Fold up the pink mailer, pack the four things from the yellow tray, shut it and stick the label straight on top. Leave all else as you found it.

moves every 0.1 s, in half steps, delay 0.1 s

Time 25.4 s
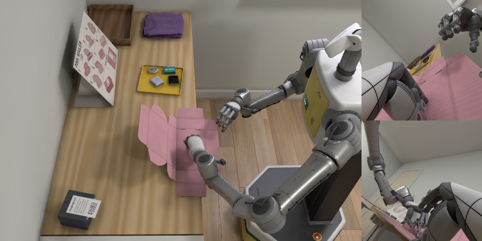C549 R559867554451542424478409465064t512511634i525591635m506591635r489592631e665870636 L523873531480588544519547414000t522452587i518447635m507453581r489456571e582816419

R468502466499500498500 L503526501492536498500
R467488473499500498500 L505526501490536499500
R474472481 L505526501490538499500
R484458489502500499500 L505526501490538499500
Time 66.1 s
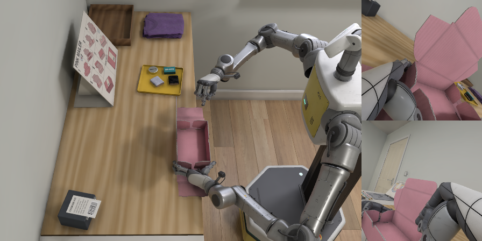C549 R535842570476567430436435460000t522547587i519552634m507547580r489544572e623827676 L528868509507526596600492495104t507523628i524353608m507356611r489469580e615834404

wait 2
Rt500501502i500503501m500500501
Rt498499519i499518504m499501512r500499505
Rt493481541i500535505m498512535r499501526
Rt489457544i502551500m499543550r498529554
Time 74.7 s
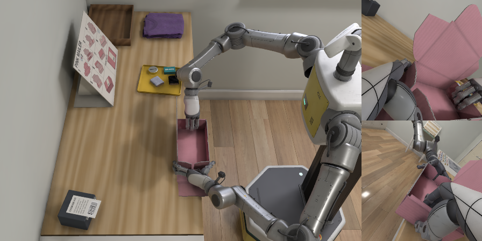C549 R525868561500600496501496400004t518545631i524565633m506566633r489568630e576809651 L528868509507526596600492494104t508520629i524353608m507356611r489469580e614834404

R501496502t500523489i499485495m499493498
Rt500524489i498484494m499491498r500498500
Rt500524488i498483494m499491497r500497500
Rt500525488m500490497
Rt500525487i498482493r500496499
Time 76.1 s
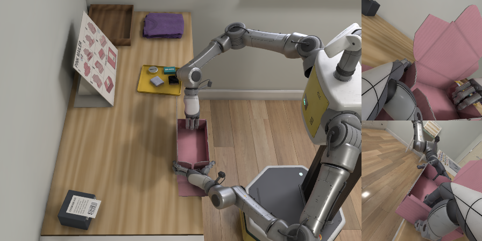C549 R525868561500600496501496400003t518545632i525564634m506565634r489565630e576809651 L528868509507526596600492494104t508519629i524353608m507356611r489469580e614834404

R501510502t498526487
R501512502t497526487
R501514502t497526487
R501520502t497526488
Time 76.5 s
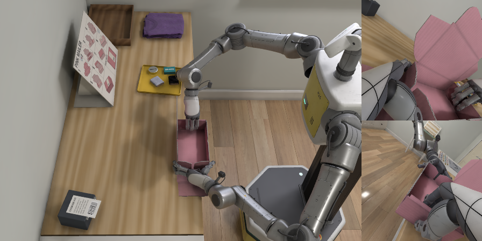C549 R525869561500600496501496400003t518545632i525564634m506564634r489565630e576810651 L528868509507526596600492494104t508519630i524353608m507356611r489469580e614834404

R501522502t497526488i498483494
Rt503529485r500498500
Rt503529485
Rt503529485i496483493
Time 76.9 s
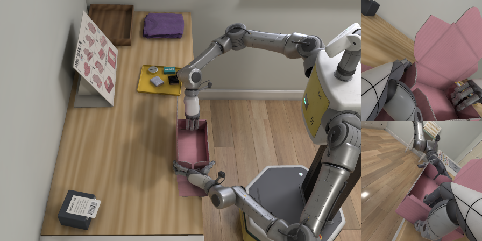C549 R525870561500600496501496400003t518545632i526563634m506564634r489565630e576810651 L528868509508526596600492494104t508519630i524353608m507356611r489469580e614834404

Rt503529485
R501524502t503529486
R499528503t503529486
R499530503t503529486
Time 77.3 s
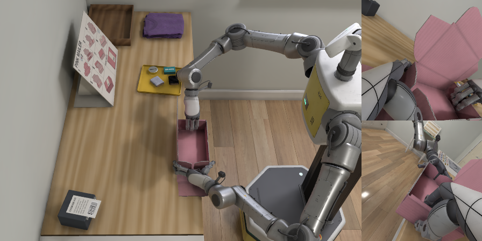C549 R525870561500600496501496400003t518545632i524564634m506564634r489565630e576810651 L528868509507526596600492494104t508519630i524353608m507356611r489469581e614834404

Rt503529486
Rt503529486
Rt503529485
Rt503529485
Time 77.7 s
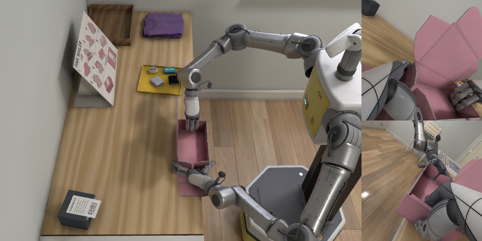C549 R525870561499600495501495400003t518545632i524564634m506564634r489565630e576811651 L528868509508526596600492494104t508518630i524353608m507356611r489469581e614834404

R501522502t502518492i499489496m500495498r500498500
R501512502t500503499i500498500m500499500r500499500
R501506502t500499500i500501500m500501500r500501500
R501504502
R501500502t500499500i500501500m500501500r500502500
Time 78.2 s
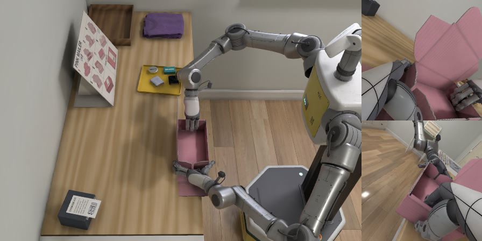C549 R525870561500600496501496400006t518543632i524565635m506565634r488566631e576810651 L528868509507526596600492494104t508518630i524354608m507356612r489469580e614834404

R501496502
R502484499t499497500i500503500m500504500r500504500
R502454496t498489501i500509500m500508500r500507500
R501430497497500499500t498488501i500509500m500509500
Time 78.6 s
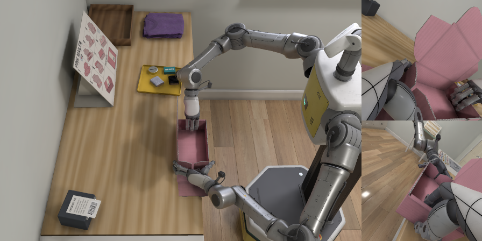C549 R525869561500600496501496400009t517542632i524567635m506567634r488568631e576809652 L528868509507526596600492494104t508518630i524354608m507356612r489469580e614834404

R500424507490500499500t498490502i501506501m500505501
R499438517483500499500t499494501i501501500m500500501r500501501
R497472530481500500500i501498500
R498500532484500500500
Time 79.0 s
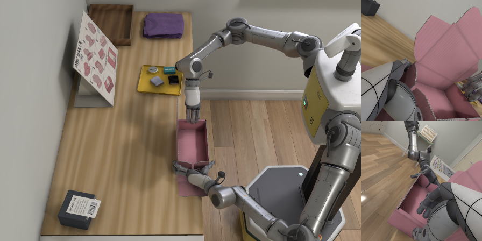C549 R525854562500599490501490401030t515529634i525575635m506575635r488574631e578804655 L528868509507526596600492494104t508518630i524354608m507356612r489469580e614834404

R500516519
R501522506
R502524499
R502522499
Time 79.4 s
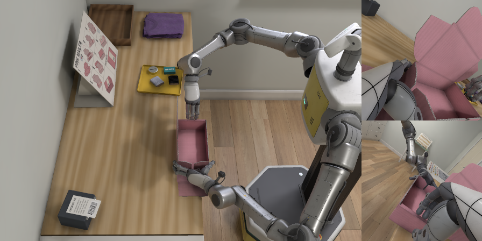C549 R525856566500598483501483402029t515528634i525573635m506574635r488574632e582808658 L528868509507526596600492494104t508518630i524354608m507356612r489469580e614834404

R501526502
R501530502i500501501 Lt501495502
R501530502m501501501 Lt501494502
Lt501493503
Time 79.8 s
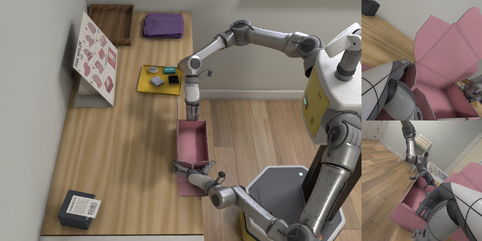C549 R525857565500598481501481402029t515528634i525573635m506573634r488574632e582810658 L528868509508526596600492494104t508517630i524354608m507356611r489469581e614834404

hold
Ri499501501
Rm500501502 Lm500504502
R501510497509500499500t499495500i499507501m500506502r500505500 Lt500498501i500501501m500502501
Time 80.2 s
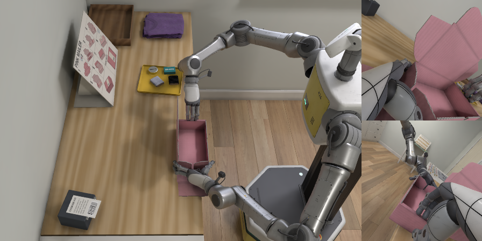C549 R525857565500598480501480402029t515528634i525573635m507573634r488574632e582810658 L528868509508526596600492494104t508516631i524353608m507356611r489469581e614834404

R499476487516500500500t499492500i498512501m500511502r500508500 Lt500501500i500500501m500500501r500500499
R499460461521502499500t498489500i499517501m501517502r500511500 Li500500501m500499500r500499500
R503468428520504502500t498489500i500511500m500514500r500511500 Lt500501500i500501500m500500499r500499502
R507498411517504501500t498488500i501508499m500509499r500511500 L503506501t500501500i500501500m500500499r500498503
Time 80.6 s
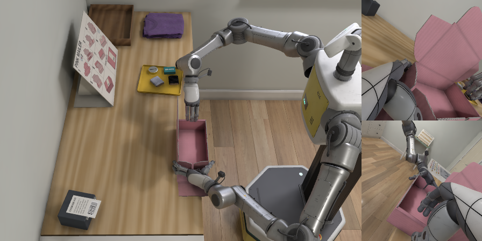C549 R524853562500599489500489401047t514521634i524584636m507584636r488582632e577804655 L528868509507526596600492495104t508518630i524353608m507355612r489469579e614834404

R506520410513504499500t498489500i501507499m500507499r500511500 L502494496m500501500r500497506
R505544427509502499500t499492500i501506500 L501486474503498498500t499506496i500502502r500483532
R504568453 L497478441500496504500t499510495i501504504m500502502r500460545
R506574475 L500474423497496511500t499512493i501503503r500458539
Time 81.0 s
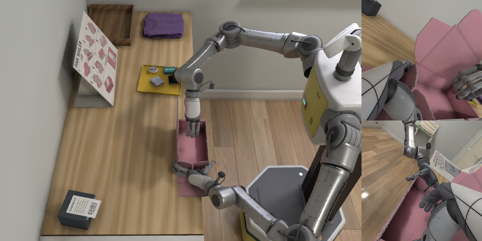C549 R525857544501600499498499400071t512508634i525595635m507595635r488595632e567801642 L527867507507525597599491495104t508520629i524354608m507356611r488466590e615832402

R505566492t500499500 L503474421495496519500t499511491r500468518
R503550501 L506474433493496527500r500479506
R501532502 L512472451492498533500t500504495r500482503
R501518502 L516472465494500536500i500501500r500482502
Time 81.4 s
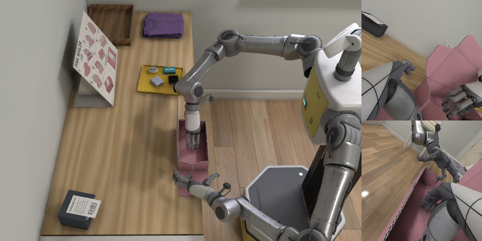C549 R525871541501600499498499400074t511506634i525596636m507595635r488596632e567809638 L527862490500530596600505499104t506534620i525357611m507357613r488422629e623826395

R502518503m499502501 L516474469494500536500r500483501
R502518503500500500500 L515476470492500537500r500485500
Rm499503501 L514474473492500537500r500484500
Rt500502500 L514474473492500537500r500488499
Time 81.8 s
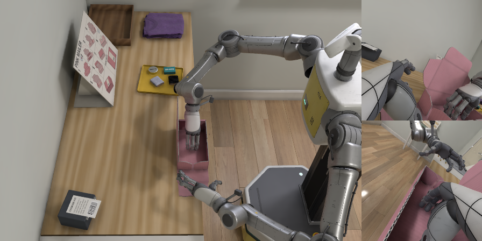C549 R525871540500600499497499400074t511504634i525595636m507594635r488596632e567810637 L531856482491534593595532498104t506535618i525358611m507357613r488399631e632828393

Ri499501500m499504501 L516474472492500537500r500487497
L516474472494500536500i500501501m500501500r500488495
Rt500503501m499505501 L516474472494500536500i500501502m500502501r500487493
L516474472492498537500i500502503m500502502r500488493
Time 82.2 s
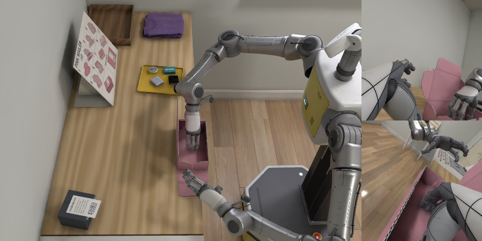C549 R526872540500600499498499400074t511504634i525596636m507594635r488596632e567810637 L533850475480536591582557495104t506535618i525358612m507357613r488383629e640830393

Rm499506501 L517474471492500537500i500503503m500503503r500489492
Rt501503500 L513480478496500528500i500503503m500503503r500490492
Rt501504500i500501499 L505492492498500513500i500503503m500503503r500492493
Li500503503m500503503
